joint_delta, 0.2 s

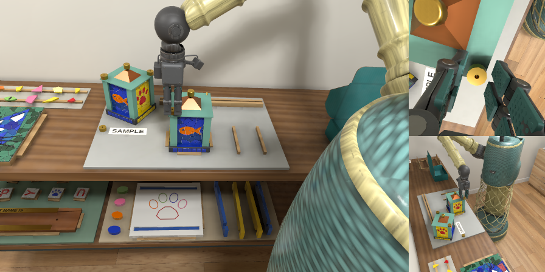R joints 133 28 46 114 121 61 11, 655 -77 1041, 0 0 -100, -78 62 0, 33. Torso joints 637. Camera 102 356 1512, 53 -56 -64, -68 -73 7

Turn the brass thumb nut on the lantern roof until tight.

R467525543500466535257500
